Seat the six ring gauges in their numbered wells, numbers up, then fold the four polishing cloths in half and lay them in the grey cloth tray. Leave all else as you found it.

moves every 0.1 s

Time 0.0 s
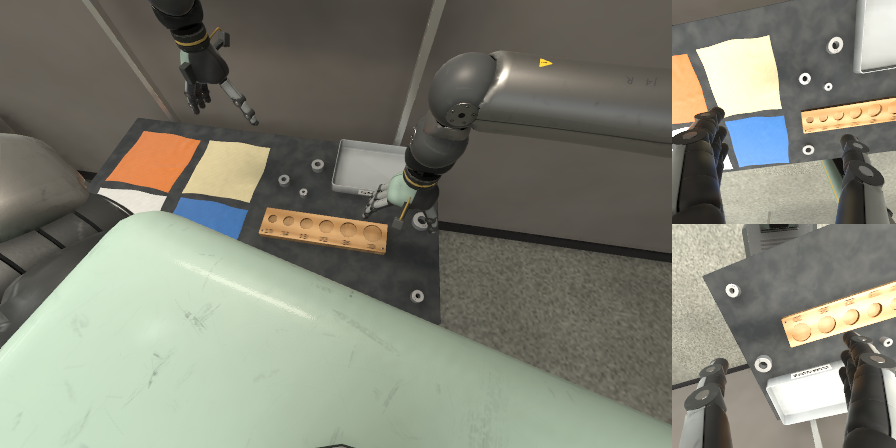C564 R535622317500600500409500541126t500425645i523574647m500574647r477574647e599535288 L433602379500600500591499460126t500576645i523426647m500426647r477426647e398498319

R501499498 L501499498
R501500499500499500500t500503500i500496500m500496500r500496500
R502501500500497500500t500507500i500493500m500493500r500493500e499495500
R504502501500496500500t500510500i500491500m500491500r500491500e500491499
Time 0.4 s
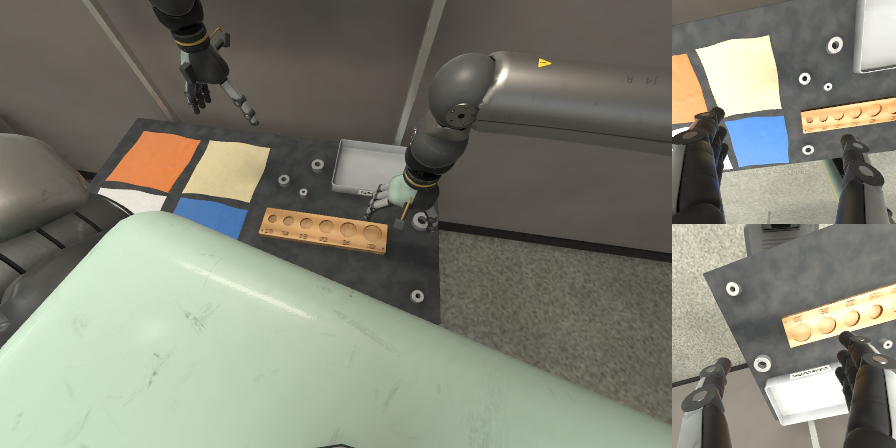C564 R535622317500600500408500538120t500430646i523568647m500568647r477568647e599535288 L433602379500600499591499460126t500576645i523426647m500426647r477426647e398498319

R505502502500494500500t500510500i500490500m500490500r500490500e502490498
R506503502500492500500t500509500i500490500m500490500r500490500e501490498
R507504503500491500500t500507499i500489499m500489499r500489499e500488498
R509504504501489500500t500506499i500489499m500489499r500489499e500485497
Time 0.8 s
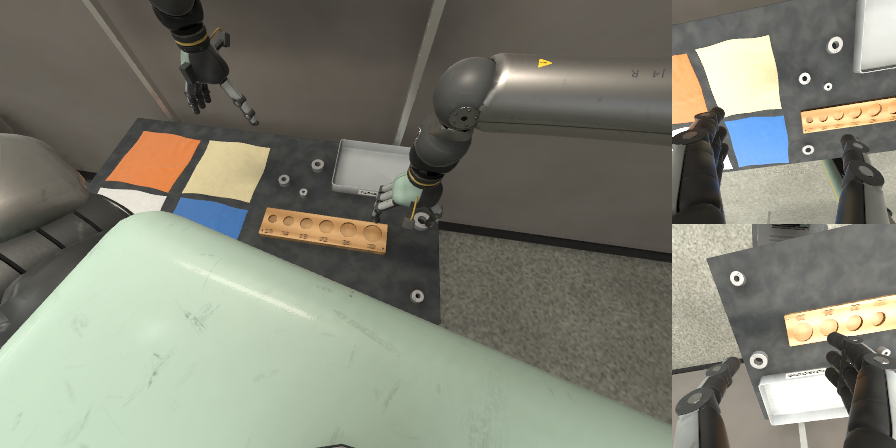C564 R538624319500600500403500526097t500440645i523555647m500555647r477555647e599530288 L433602379500600499591499460126t500576645i523426647m500426647r477426647e398498319

R510505505500487500500t500506500i500490500m500490500r500490500e498486498
R511506505500486500500t500507499i500495500m500495500r500495500e499490498
R511507507500485501500t500508499i500496500m500496500r500496500e501496498
R512508508500484501500t500503500i500499500m500499500r500499500
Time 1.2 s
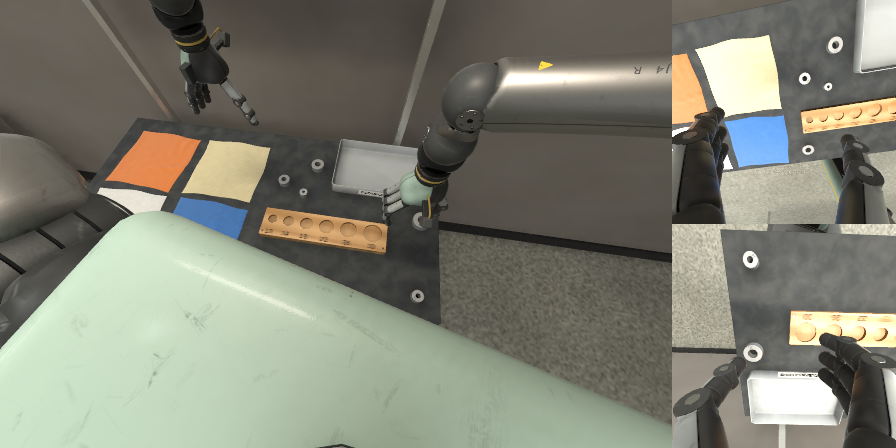C564 R542627323500600500400500504082t500447645i523547646m500547646r477547646e599525286 L433602379500600499591499460126t500576645i523426647m500426647r477426647e398498319

R514508508501482500500t500505501i500494500m500494500r500494500
R514508507501482500500t500500501i500499500m500499500r500499500
R513508507500483500500t500503500
R512508507500483500500t500506499i500499500m500499500r500499500
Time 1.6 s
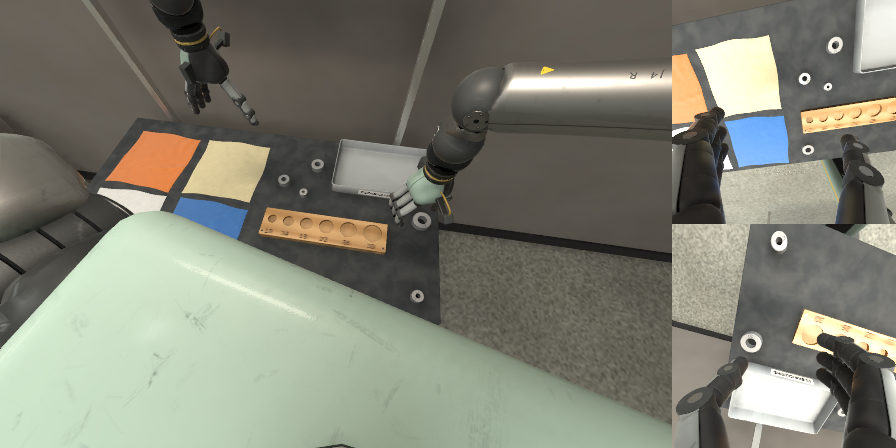C564 R548631327500600500403500477079t500449645i523545646m500545646r477545646e600526286 L433601379500600499591499460126t500576645i523426647m500426647r477426647e398498319

R512508507500482500500t500504499i500501500m500501500r500501500e503507500
R513508508500482500500t500502500
R514508508500482500500
R513508507501482500500
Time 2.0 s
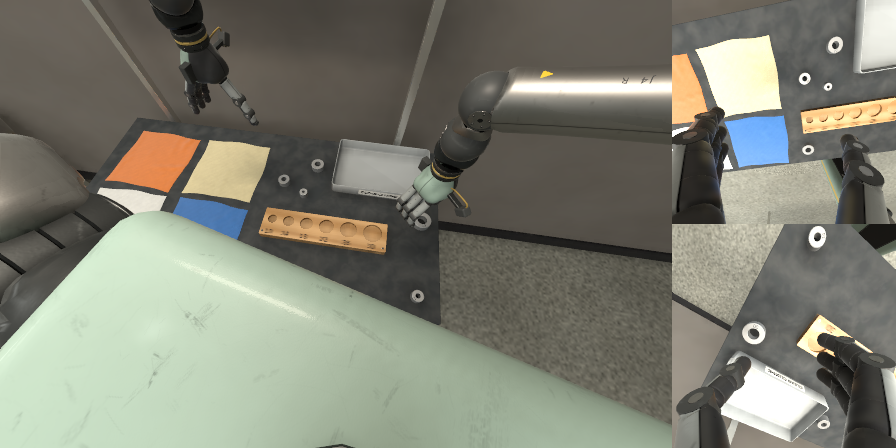C564 R554635330500600500413500451076t500452645i523546646m500546646r477546646e601528285 L433601379500600499591499460126t500576645i523426647m500426647r477426647e398498318

R512509507501483500500
R512510507500483500500
R512510507500482500500
R512511506501482500500
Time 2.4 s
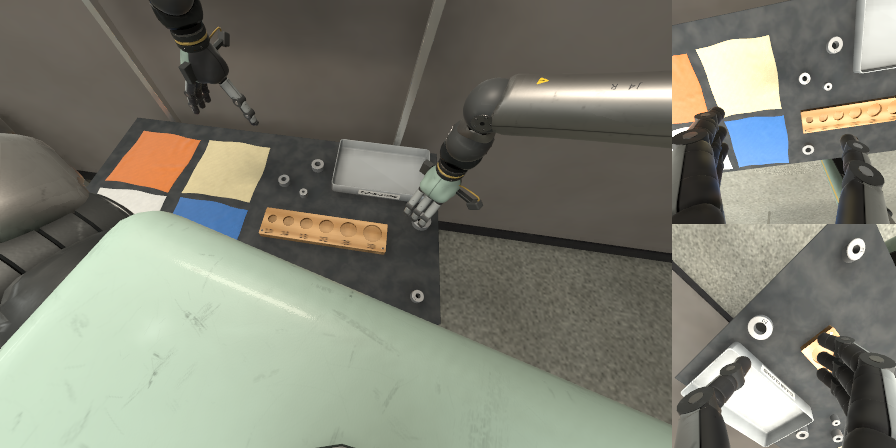C564 R559640334500600500429500429076t500452645i523546646m500546646r477546646e601529286 L433601379500600499591499460126t500576645i523426647m500426647r477426647e398498318

R511512506501482500500
R510512506500482500500e495503504
R509513505500483500500e494504505
R509513505501483500500e495504504
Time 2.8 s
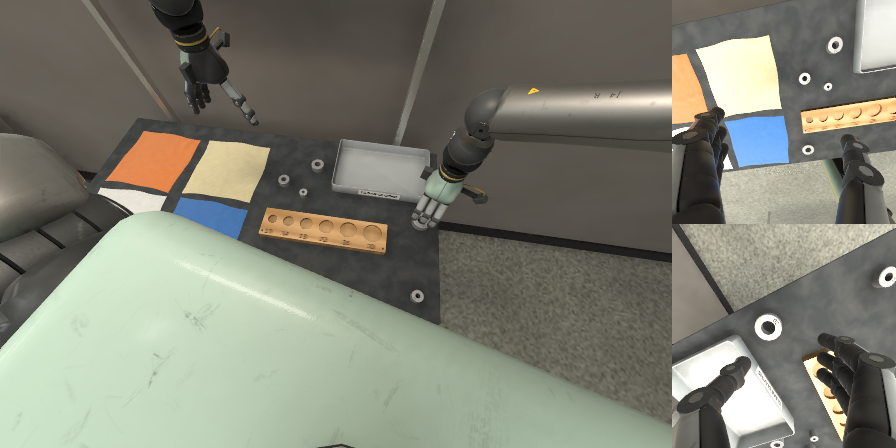C564 R563646337500600500451500413076t500452645i523546646m500546646r477546646e600531287 L433602379500600499591499460126t500576645i523426647m500426647r477426647e398498318

R508514505501483501500e496509504
R507513504500484501500e499514503
R507512503500485500500e499515503
R506512502501486500500
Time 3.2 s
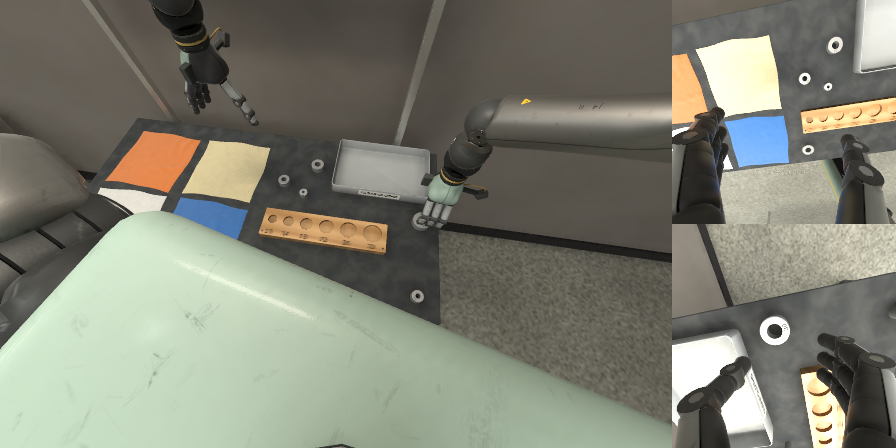C564 R566652340500600500473500404076t500452645i523546646m500546646r477546646e599535288 L433602379500600499591499460126t500576645i523426647m500426647r477426647e398498318

R504511502501489500500
R503509501500493500500
R503508501500497500500
R503507501e500512501
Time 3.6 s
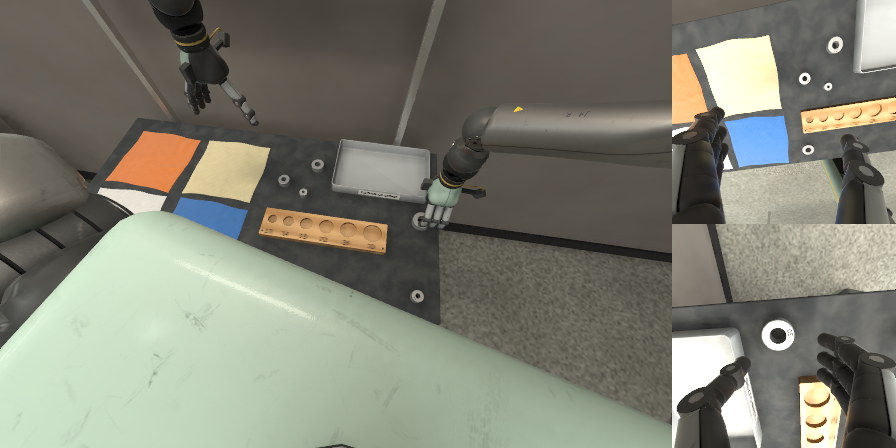C564 R568656341500600500483500402076t500452645i523546646m500546646r477546646e598538289 L433602379500600499591499460126t500576645i523426647m500426647r477426647e398498318

R503505500e501513500
R503504499e501509500
R502503500e499506501
R501502499e499505501
